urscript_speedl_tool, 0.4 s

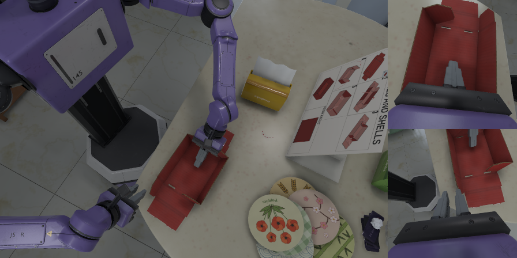R -163 737 127, 36 77 53, 84 -1 -55, 19. L 22 794 237, -34 77 -54, -83 1 55, 0. Base. Camera 814, 1 91 42, 100 -1 0

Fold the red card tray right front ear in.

speedl(in_tool([-0.030, 0.014, 0.096, 0.01, -0.01, 0.01]), a=5) # right
rq_move(150) # right
speedl(in_tool([0.000, 0.000, 0.000, 0.00, 0.00, 0.00]), a=5) # left
rq_move(255) # left
set_base([0.000, 0.000, 0.000])
